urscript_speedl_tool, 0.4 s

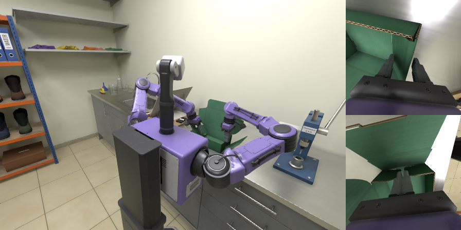R 352 509 855, 1 100 1, -68 1 -73, 4. L 197 533 1007, 42 91 3, -65 27 71, 48. Base. Camera 579, 1 37 93, 100 -2 0

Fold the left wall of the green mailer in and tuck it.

speedl(in_tool([0.000, 0.000, 0.000, 0.00, 0.00, 0.00]), a=5) # right
rq_move(232) # right
speedl(in_tool([0.002, 0.026, 0.020, -0.51, -0.55, 0.07]), a=5) # left
rq_move(189) # left
set_base([0.000, 0.000, 0.000])
